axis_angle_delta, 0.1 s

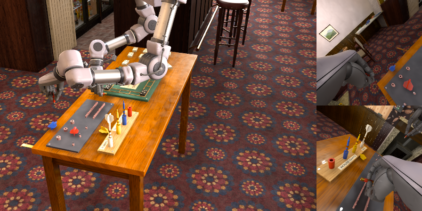R 264 -34 88, -11 8 -99, 64 77 -1, 0, tips 15 37 108, 21 54 110, 5 45 63, -12 43 56, -28 40 51. L 515 132 230, 5 -8 -100, -51 85 -10, 0, tips 15 -39 124, 21 -51 126, 5 -54 125, -12 -43 56, -28 -40 51. Base. Camera 771 1374 940, -43 -74 -52, -87 49 2

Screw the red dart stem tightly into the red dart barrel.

right position: -0.2 0.0 0.0; rotation: 0.36 0.73 -0.58 0.2; thumb: 0.1 0.6 -0.3; index: -0.1 -0.7 -0.4; middle: 0.0 0.0 0.1; ring: 0.0 0.0 0.0; little: 0.0 0.0 0.0
left position: -0.2 0.0 -0.1; thumb: 0.0 -0.7 -0.2; index: 0.0 0.4 -0.1; middle: 0.0 0.3 -0.1; ring: 0.0 0.0 0.0; little: 0.0 0.0 0.0
base: -3.1 0.2 5.4
